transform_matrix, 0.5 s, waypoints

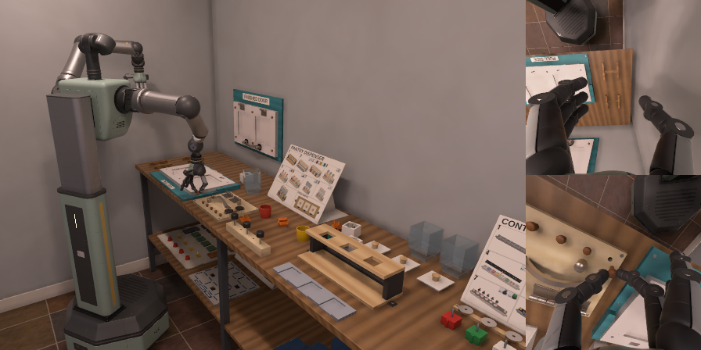R 201 -452 892, 1 1 -100, 1 100 1, 8, tips 0 -15 144, 23 85 142, 0 11 146, -23 88 141. L 577 190 1279, -1 0 -100, 63 77 -1, 76, tips 0 48 145, 23 -46 147, 0 -46 146, -23 -46 147. Base. Camera -1395 -1560 1619, 86 40 -32, 42 -91 0
right matrix: -1.000 0.010 0.007 0.201 0.010 1.000 0.008 -0.452 -0.007 0.008 -1.000 0.892; gripper: 0.008; thumb: 0.000 -0.015 0.144; index: 0.023 0.085 0.142; middle: 0.000 0.011 0.146; ring: -0.023 0.088 0.141
left matrix: -0.774 0.633 -0.013 0.577 0.633 0.774 -0.001 0.190 0.009 -0.009 -1.000 1.279; gripper: 0.076; thumb: 0.000 0.048 0.145; index: 0.023 -0.046 0.147; middle: 0.000 -0.046 0.146; ring: -0.023 -0.046 0.147
base: 0.000 0.000 0.000

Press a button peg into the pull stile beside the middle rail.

right matrix: -0.988 0.154 -0.004 0.258 0.153 0.988 0.014 -0.377 0.006 0.013 -1.000 0.905; gripper: 0.000; thumb: 0.000 -0.007 0.141; index: 0.023 0.083 0.143; middle: 0.000 -0.003 0.140; ring: -0.023 0.087 0.141
left matrix: -0.774 0.633 -0.013 0.578 0.633 0.774 -0.002 0.190 0.009 -0.010 -1.000 1.278; thumb: 0.000 0.048 0.144
